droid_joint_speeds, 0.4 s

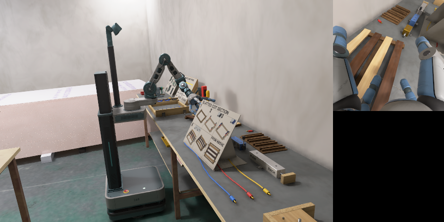R joints 3 8 24 133 40 -10 173, 575 -298 116, 33 -72 -62, -90 -3 -44, 157, tips 0 -118 142, 93 0 158, 0 58 157, -41 0 157. Torso joints 572. Base. Camera -42 -2009 597, 19 95 -25, 98 -21 -7

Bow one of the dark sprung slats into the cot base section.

[-0.14, 0.22, 0.12, -0.05, -0.03, -0.11, -0.02, 0.02, 0.000, 0.000, 0.000, 0.000, 0.000, 0.000, 0.000, 0.000, 0.000, 0.000, 0.000, 0.000, 0.000, 0.000, 0.000, 0.000]
